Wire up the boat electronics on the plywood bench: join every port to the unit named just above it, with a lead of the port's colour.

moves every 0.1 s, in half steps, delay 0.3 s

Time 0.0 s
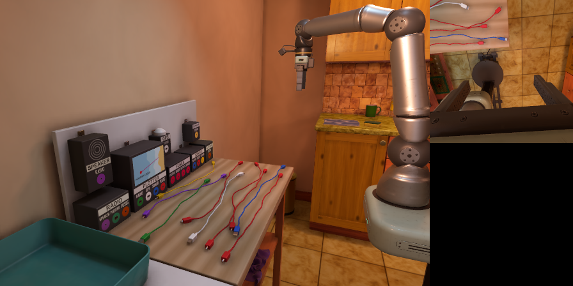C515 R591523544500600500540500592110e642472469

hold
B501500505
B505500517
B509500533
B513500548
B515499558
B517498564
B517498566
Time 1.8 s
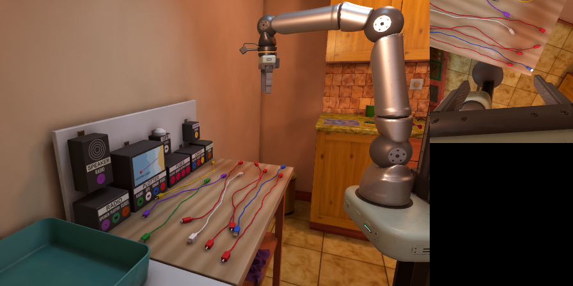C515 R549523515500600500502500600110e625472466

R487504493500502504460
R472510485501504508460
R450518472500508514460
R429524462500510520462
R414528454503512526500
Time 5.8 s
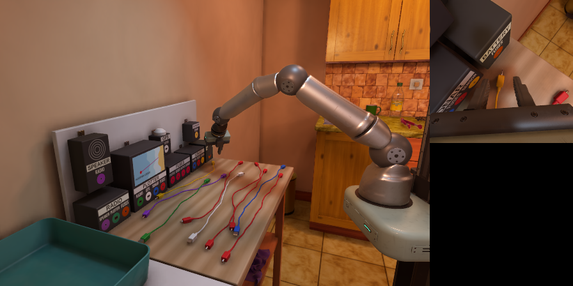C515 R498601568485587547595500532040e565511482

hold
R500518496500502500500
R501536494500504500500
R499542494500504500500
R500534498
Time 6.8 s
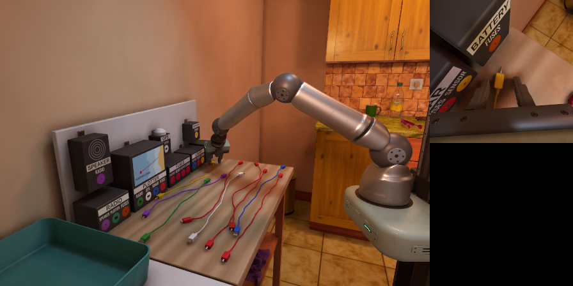C515 R498612568486587548596500529040e561517482

hold
hold
hold
hold
R510486503
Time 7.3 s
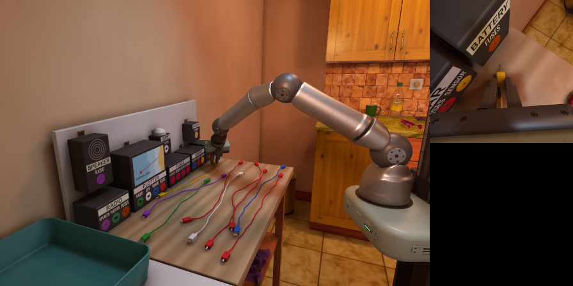C515 R498612568486587548596500529014e561517482

R527472509500496500500
R561468521500488500500
R592474531500482500500
R609480535500474500500
R615488533498470500500
R616492530498470500500
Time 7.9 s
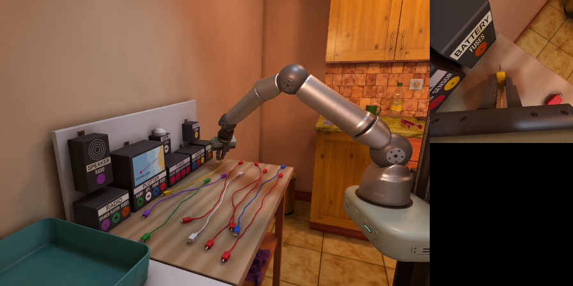C515 R508606571483587547594500535014e566510484

R610492527500470500500
R586492514500474500500
R554494500500478500500
R504494479500480500500
R458494465498478498500
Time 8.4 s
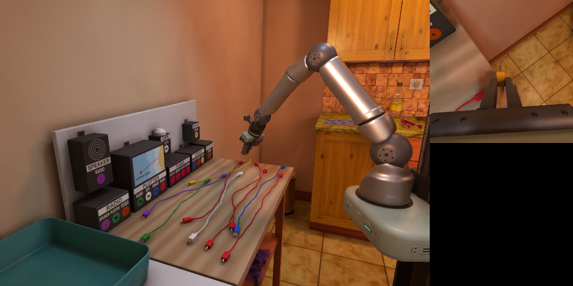C515 R539603579470586541581500559014e594493501

R420496453500474498500
R395498450500468500500
R383500449500466500500
R382504454500468500500
R386508457500472502500
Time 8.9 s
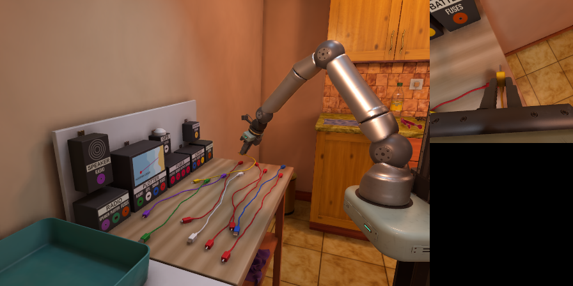C515 R530602571462587532565500576014e602490505

R397514466500476502500
R425520481500484500500
R453520492500492500500
R480512498
hold
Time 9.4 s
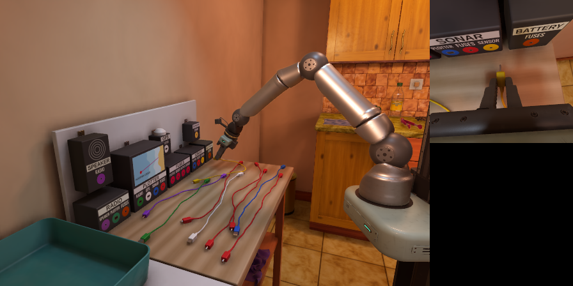C515 R500604560455587521542500591014e590500508

hold
R500500500
hold
R496500502
R487500508
R481500508
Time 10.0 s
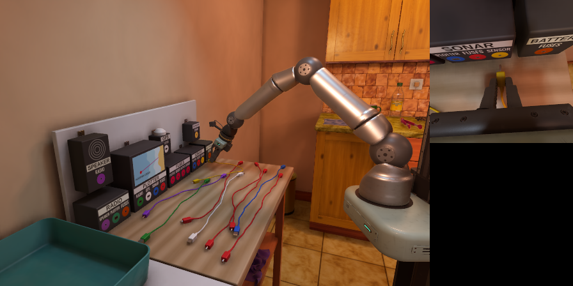C515 R496606559455587520540500592014e586504509

R483500508
R485500508
R485500508
R485500506
R483500506500500502500
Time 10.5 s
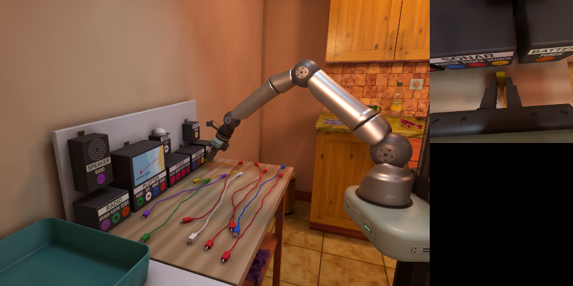C515 R492606561455587520540500592014e584506509

R481502508500500504500
R479502509503500506500
R479502509
hold
hold
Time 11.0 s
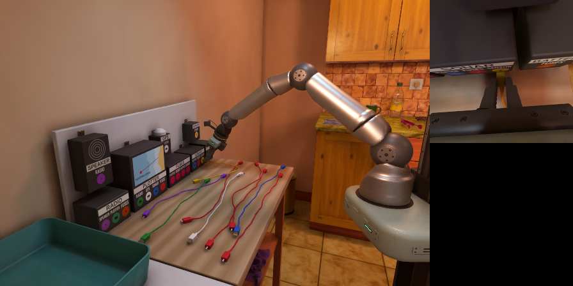C515 R489606562454587520540500592014e582509510

R494500503
R502500498
hold
R502500498
hold
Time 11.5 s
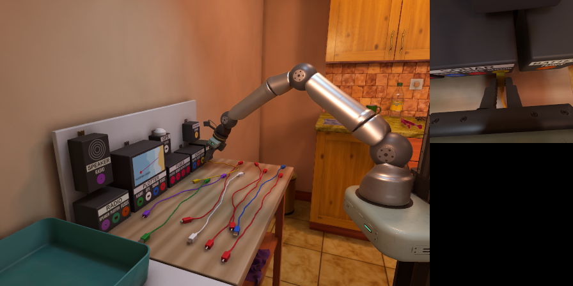C515 R489606562454586520540500592014e582509511

hold
R502500498500500500512
hold
hold
hold
R502490498
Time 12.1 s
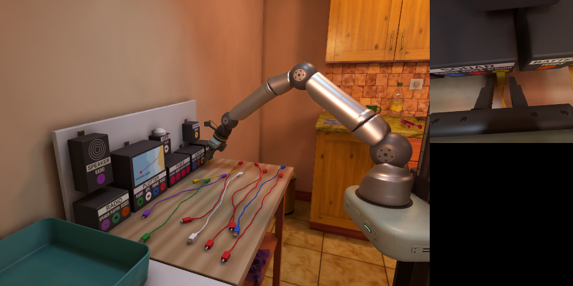C515 R489607562453586521540500592026e582509510

R505476495500498500500
R506460479500488500500
R501446456500474500500
R494448432500462498506
R486464415498452498500
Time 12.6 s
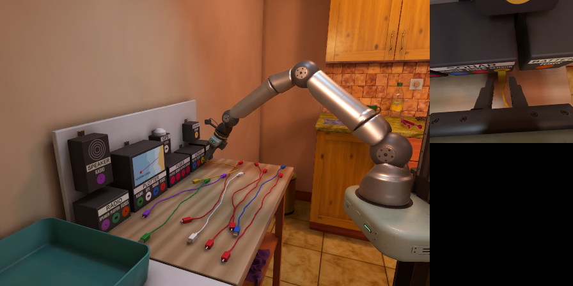C515 R490603561453586520538500592026e584507510

R479480408498448500500
R477494408500446500500
R477504406500446498500
R477512408500446498500
R477522410500450500500
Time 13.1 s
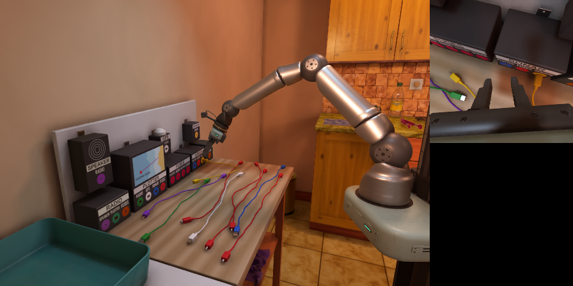C515 R486593540449586499498500600032e592501511

R478534416500456500500
R484540435500468500500
R492538463498482500500
R496526486498492500500
hold
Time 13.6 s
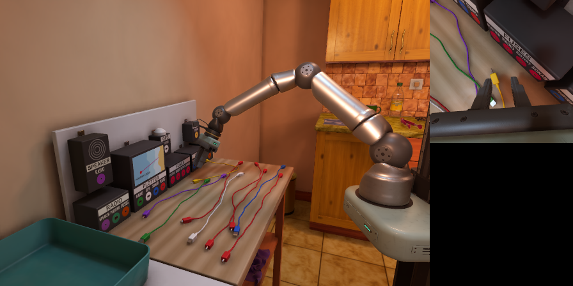C515 R480599515456587477453499588032e588508515

R500502500
hold
hold
R500502502500490500497
R502508502500480500500
R502522504500474500500
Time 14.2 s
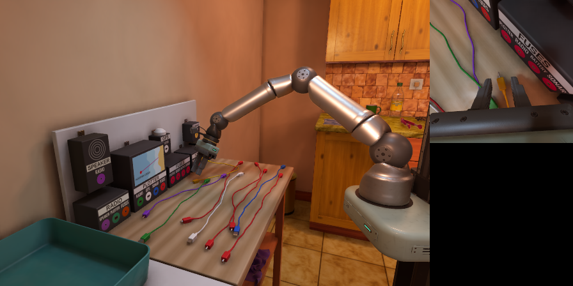C515 R479603512457586474448500585032e585512517

R502534502500472500500
R502538500500482500500
R500530498
R500516498
R500506500
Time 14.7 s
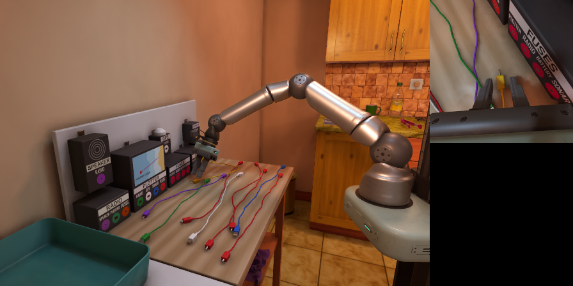C515 R480608513463587466433500574029e583520521

hold
R500500500500500500471
hold
hold
hold
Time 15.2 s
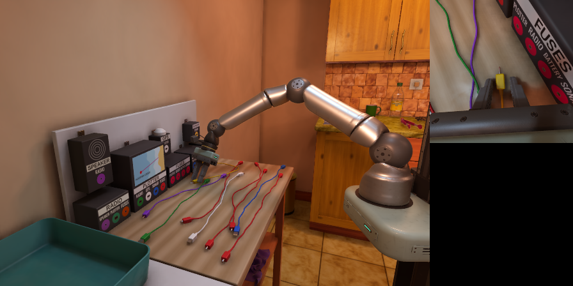C515 R480612512463586466431500572029e582522522

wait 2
R500482502500502500500
R503462508500506500500
R511440523500518500500
R517428542500532500500
R523426560500542500500
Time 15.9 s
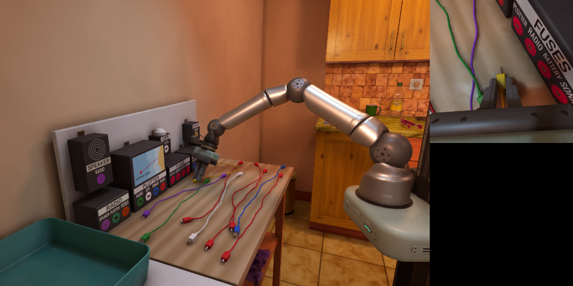C515 R480611513463586466431500573014e583521522

R527436571500548498500
R529446577500552498500
R530452581500554500500
R528458581500554500500
R526462584500554500500
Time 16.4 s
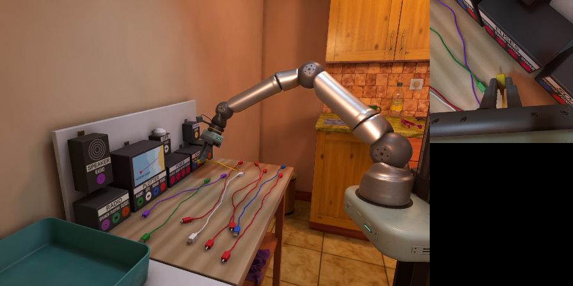C515 R485593526455587479458500591014e592506517

R525464588502554500500
R521468594502552500500
R503478592500546500500
R486486586500540500500
R475494559502526500500
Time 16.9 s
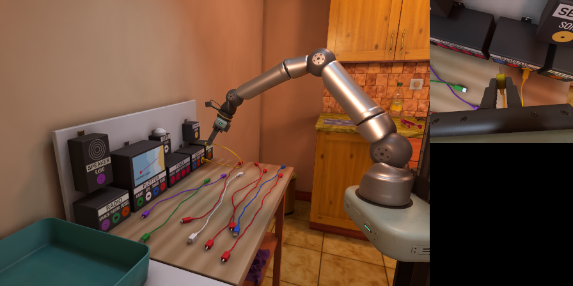C515 R493581549450587505510500600014e597496509

R471498530502512500500
R481502510
hold
R500500500
hold
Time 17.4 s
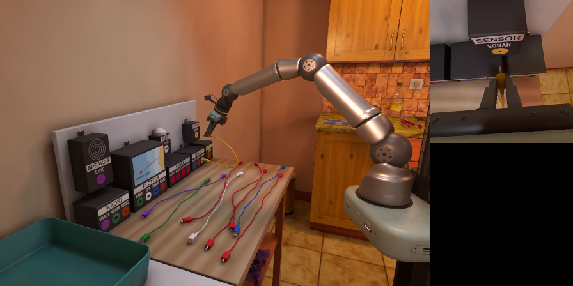C515 R489577568454587520539500592014e589501509

R500500500500502500500
R496500502
R485500506
R479502509
R481500508
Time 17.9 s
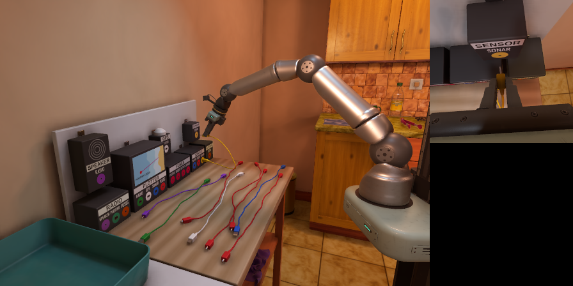C515 R488577568454587520540500592014e588502509

R483500508
R483500508
R485502506500500502500
R483502506
R481502506
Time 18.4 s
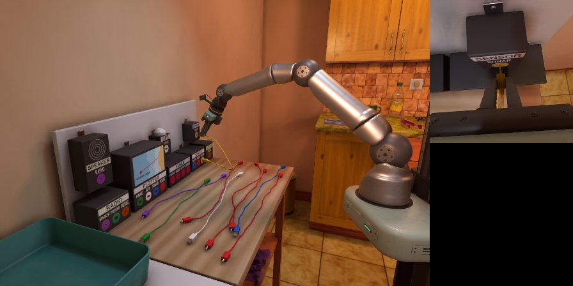C515 R484577570454587520540500591014e585506510

R481502506502500504500
R481504506
hold
hold
R494502501
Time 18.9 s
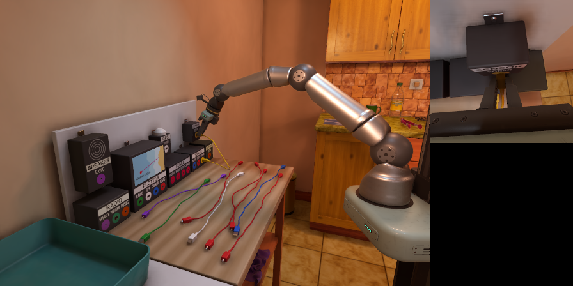C515 R481577572454586521541500591014e582510511

R502500498
hold
R502500498
hold
hold
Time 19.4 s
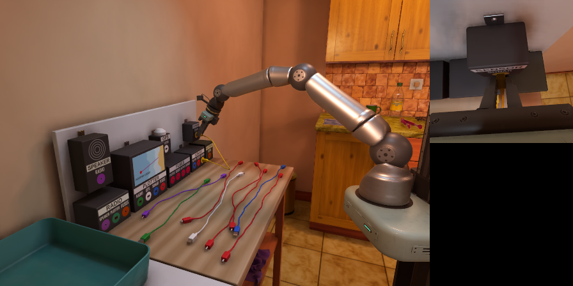C515 R481577572453586521540500591014e582509511

R502500498498500500512
hold
hold
hold
R502490498
R505472495500504500500
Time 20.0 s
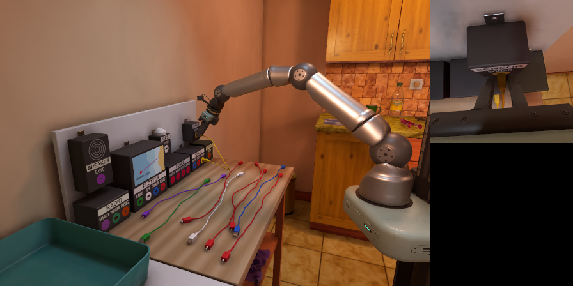C515 R481578571453586521540500591026e583509511

R511466475500516500500
R518474446500534500500
R517492423500550498505
R517514419500558498500
R513530422500562498500
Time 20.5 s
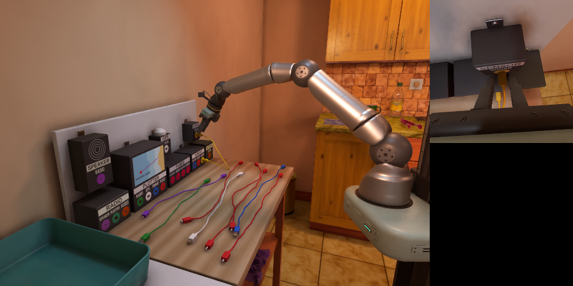C515 R482573569454586523546500589026e584505507

R511534426500562498500
R510536430500564500500
R508538433500564500500
R508540431500564498500
R508540433500564498500
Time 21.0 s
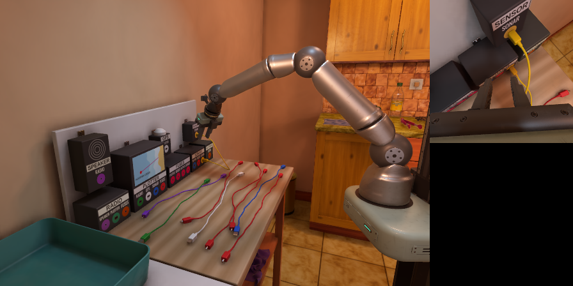C515 R486577548473586543585500553031e577497480

R508542431500564500500
R510548428498564500500
R510552428498562500500
R508556433500556500500
R505554443500542500500
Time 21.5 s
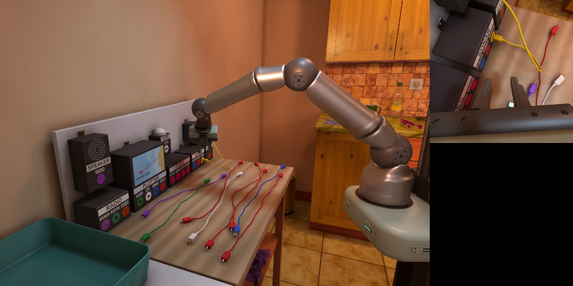C515 R489588529503586551600500494031e564507462

R504544465500526500500
R502528486500514500500
R502514496
hold
hold
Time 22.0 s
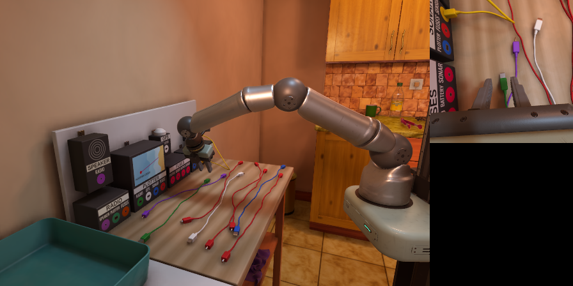C515 R491602513525586544587500451031e556521455

hold
R498518500500500500497
R498534498
R498538498
R500532500
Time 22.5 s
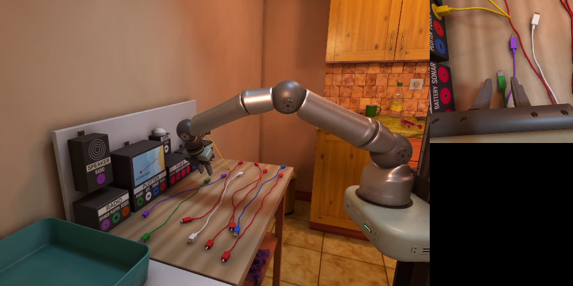C515 R491603512526586543586500449031e555522455

R500518500
R500506500
hold
R500500500498500500472
hold
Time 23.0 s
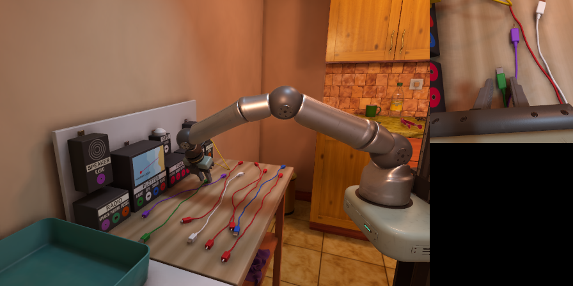C515 R491611512526586543586500449028e553526455

hold
hold
hold
hold
R498484498500498500500
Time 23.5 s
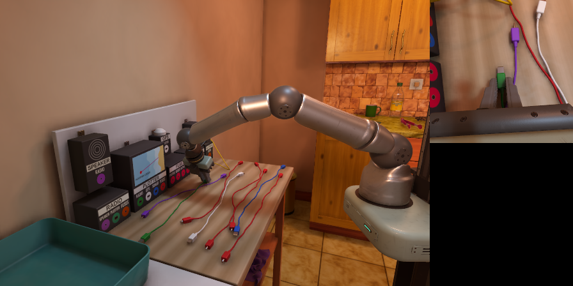C515 R491611512526587543586500449014e553526455

R495466493500492500500
R485450474500480500500
R474442455502466500500
R464450438502454500500
R459462428500448500500
R457474429500444500500
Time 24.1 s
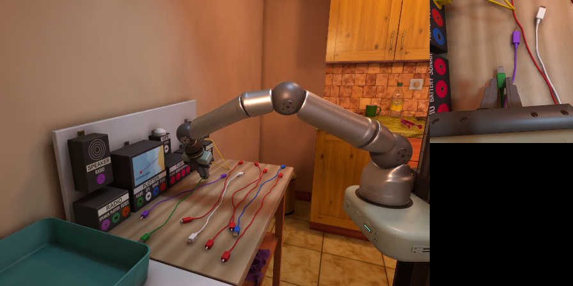C515 R489605509522587544590500456014e555522453

R457480429500444500500
R457486429500444500500
R457492431498442500500
R459496430498442500500
R460498432500444500500
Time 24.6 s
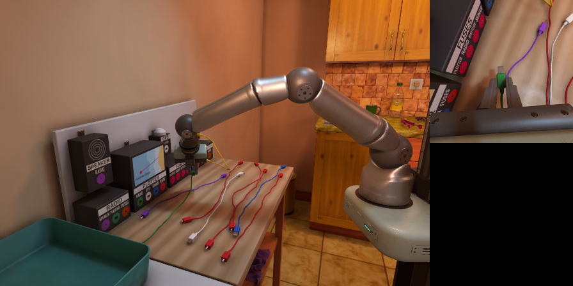C515 R478595490498586550600500504014e562512444

R456502431500444500500
R454508431500444500500
R451514429498444500500
R449520430498446500500
R449534440500450502500
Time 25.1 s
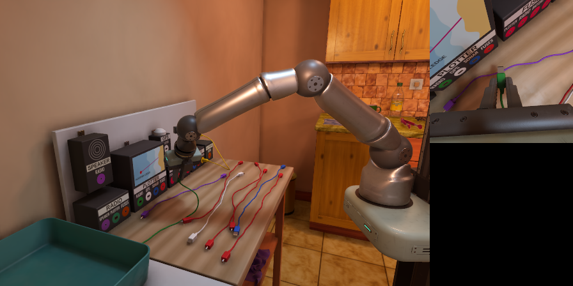C515 R466594471472587541583499556014e566508442

R450544454500458502500
R463542474498472500500
R475534495498486500500
R488518501
R498506500500498500500
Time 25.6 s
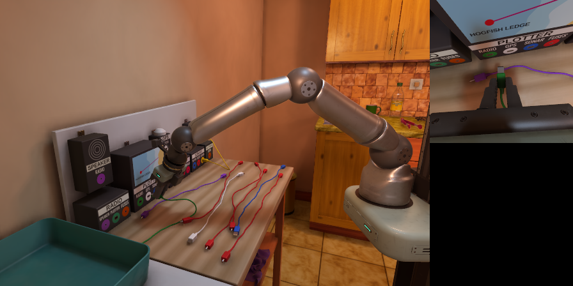C515 R452601453456587524546499589014e561514445

hold
hold
R491500505
R483500508
R481502508
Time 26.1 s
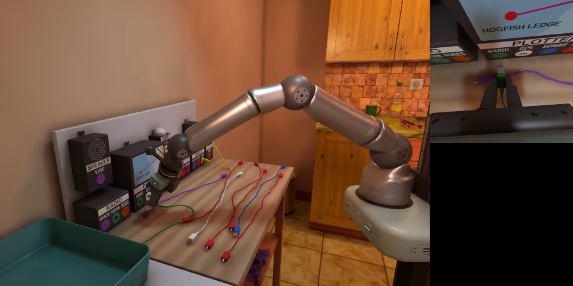C515 R449606452454587520540500592014e558518447

R483500508
R485498508
R487502508
R485502506500500502500
R485502508
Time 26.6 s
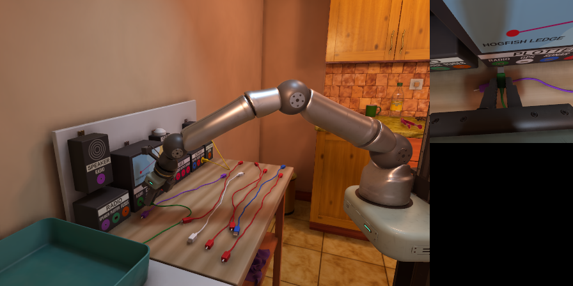C515 R445606454454587520540500592014e556522448

R483502510502500502500
R481502512502500504500
R479502513
hold
hold
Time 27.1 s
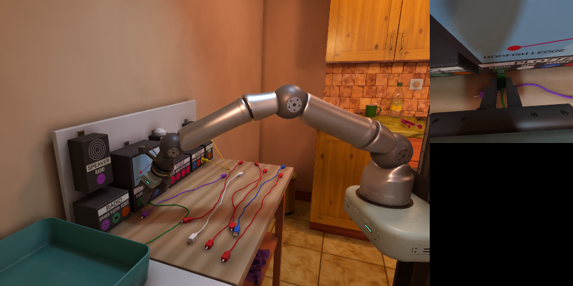C515 R443606455455587520540500592014e554525449

hold
R496500502
R502500500
R504500498
hold
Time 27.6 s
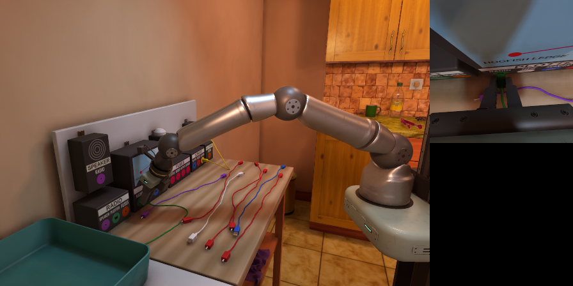C515 R441606456454587520540500592014e553526450

hold
R504500500500500500512
hold
hold
R500500498
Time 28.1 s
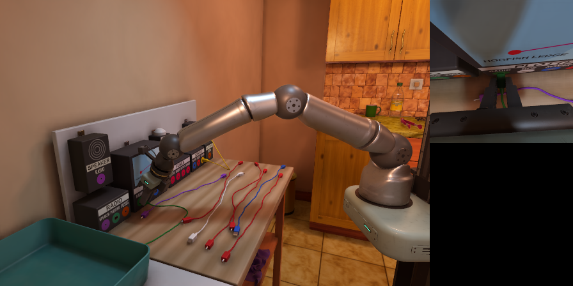C515 R441606456453586520540500592014e554525449

R502492498500500498500
R505478493500498498500
R508462481500488496500
R511448460497472492500
R511450444497458490505
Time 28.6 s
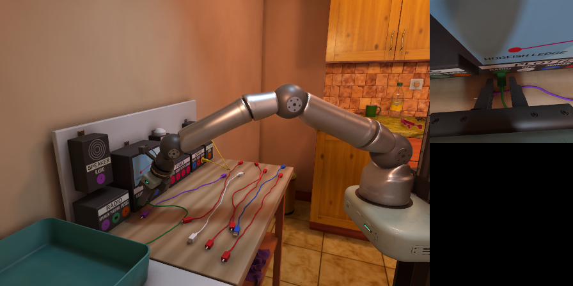C515 R442605455453586520540500592026e555524449

R508462431499448490500
R505476423499444492500
R503484423500444496500
R503490425498444500500e493512523
R503496423497442504500
